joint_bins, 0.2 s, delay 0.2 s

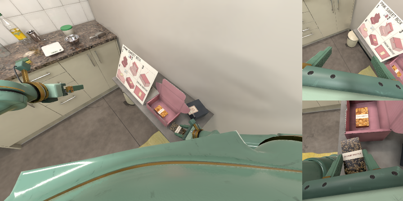R joints -2 64 -65 119 -10 -32 64, 234 -217 897, 49 41 -77, 66 -75 2, 54. L joints 34 77 -44 131 58 -64 -112, 453 315 1170, 71 -13 -69, -17 -98 0, 110. Torso joints 505. Base. Head -10 58. Camera 91 -12 1532, 52 -9 -85, -17 -98 0

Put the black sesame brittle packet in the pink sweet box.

149 103 132 116 159 107 121 112 128 128 128 129 128 128 128 255 128 128 128 128 128 128
